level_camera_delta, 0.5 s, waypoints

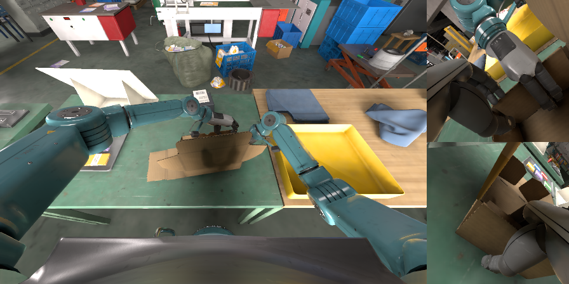R 105 557 330, -2 100 0, -100 -2 -6, 23, tips 15 27 124, 21 66 125, 4 66 125. L 62 490 393, 25 97 4, -95 25 -16, 32, tips 15 -23 124, 21 -71 126, 4 -70 125. Base. Head 0 54. Camera 1379, 0 81 58, 100 0 0

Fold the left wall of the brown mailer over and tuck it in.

R499502502500500500501t500500500i500501500m500501500 L493518500500502505485t500499500i499515497m500499500 B500500500 E499500
